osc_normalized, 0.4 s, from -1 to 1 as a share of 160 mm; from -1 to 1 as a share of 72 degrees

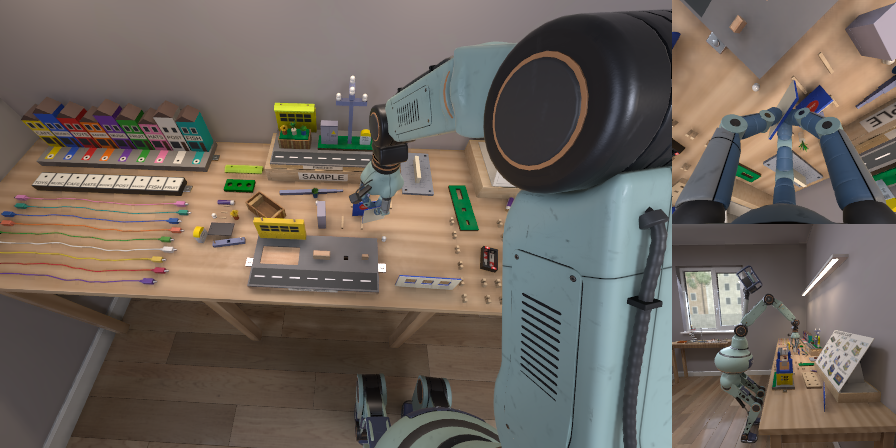R 475 131 862, 0 1 -100, 95 31 0, 1, tips 0 -11 147, 6 4 146, -6 4 146. Base. Camera 45 213 1448, 54 2 -84, 4 -100 0

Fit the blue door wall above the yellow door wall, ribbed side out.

[-0.042, -0.155, 0.517, -0.002, 0.002, 0.057, 1.00, 0.000, 0.000, 0.000, 0.000, 0.000, 0.000, 0.000, 0.000, 0.000, 0.000, 0.000, 0.000]
